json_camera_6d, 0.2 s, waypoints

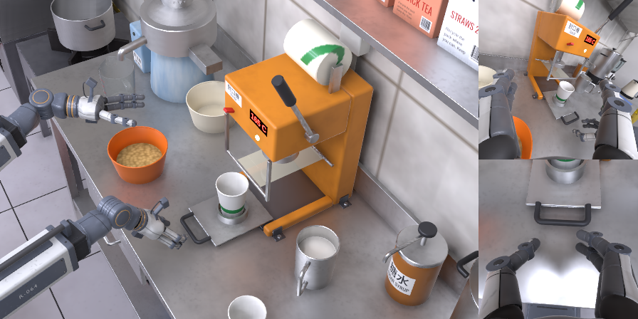R -180 196 1726, 49 28 82, 61 57 -56, 55, tips 0 -37 145, 12 35 146, -12 35 146. L -278 -128 1691, 100 8 4, 0 46 -89, 126, tips 0 75 145, 12 -74 147, -12 -74 147. Camera 1421, 1 -70 -71
{"right": {"position": [-0.180, 0.196, 1.726], "rotation": [0.624, -0.774, -0.108, 0.606, 0.567, -0.559], "gripper": 0.055, "thumb": [0.000, -0.037, 0.145], "index": [0.012, 0.035, 0.146], "middle": [-0.012, 0.035, 0.146]}, "left": {"position": [-0.278, -0.128, 1.691], "rotation": [0.086, -0.882, -0.464, -0.004, 0.465, -0.885], "gripper": 0.126, "thumb": [0.000, 0.075, 0.145], "index": [0.012, -0.074, 0.147], "middle": [-0.012, -0.074, 0.147]}}

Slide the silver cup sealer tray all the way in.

{"right": {"position": [-0.173, 0.201, 1.740], "rotation": [0.623, -0.774, -0.109, 0.606, 0.566, -0.559], "gripper": 0.056, "thumb": [0.000, -0.037, 0.145], "index": [0.012, 0.036, 0.146], "middle": [-0.012, 0.036, 0.146]}, "left": {"position": [-0.277, -0.128, 1.691], "rotation": [0.085, -0.882, -0.464, -0.004, 0.465, -0.885], "gripper": 0.126, "thumb": [0.000, 0.075, 0.145], "index": [0.012, -0.074, 0.147], "middle": [-0.012, -0.074, 0.147]}}
